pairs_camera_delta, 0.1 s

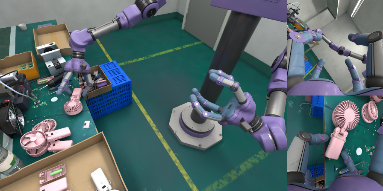R -357 -15 863, -10 98 16, -98 -13 14, 60, tips 0 -40 179, 146 0 157, 0 39 179, -146 0 157. L 209 -34 555, -76 -64 11, 14 -32 -94, 105, tips 0 62 179, 62 0 179, 0 -63 179, -62 0 179. Camera 649, 2 -68 -73

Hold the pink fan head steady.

R: position x=+0 y=+0 z=+0 grip=-21 thumb thumb_x=+0 thumb_y=+12 thumb_z=+0 index index_x=-1 index_y=+0 index_z=-1 middle middle_x=+0 middle_y=-11 middle_z=+0 ring ring_x=+1 ring_y=+0 ring_z=-1 | L: position x=+0 y=+0 z=+0 grip=+1 thumb thumb_x=+0 thumb_y=+0 thumb_z=+0 index index_x=+0 index_y=+0 index_z=+0 middle middle_x=+0 middle_y=+0 middle_z=+0 ring ring_x=+0 ring_y=+0 ring_z=+0
